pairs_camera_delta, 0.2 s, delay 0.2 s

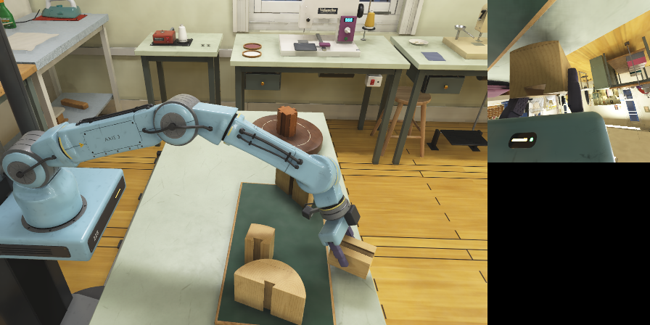R 253 188 860, 46 84 27, 51 -50 70, 58. Base. Camera 1558, 0 -82 -57

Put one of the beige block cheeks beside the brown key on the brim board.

position x=-81 y=-43 z=+44 rotation rx=+1.8 ry=+11.0 rz=+10.7 grip=-10 | base forward=+0 left=+0 turn_left=+0.0
